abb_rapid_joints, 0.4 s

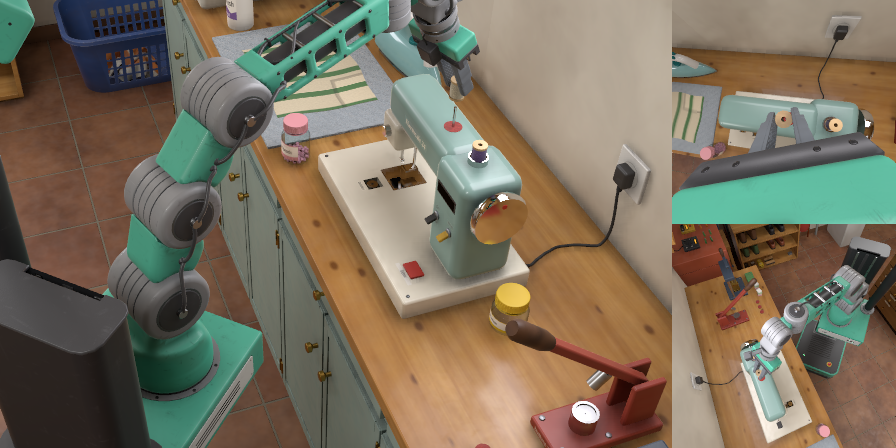R joints 26 15 10 59 0 70 1, 619 -267 372, 38 -18 -91, -43 -90 0, 26. Torso joints 535. Camera -733 -633 1302, 68 29 -68, 42 -91 2
MoveAbsJ [25.6,15.5,10.4,58.8,-0.4,70.2,0.5], vmax, fine, tool0;
g_MoveTo 25.6;
Set_torso [534.5];

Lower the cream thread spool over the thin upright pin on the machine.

MoveAbsJ [25.5,15.1,11.0,59.7,-0.2,68.8,0.4], vmax, fine, tool0;
g_MoveTo 19.9;
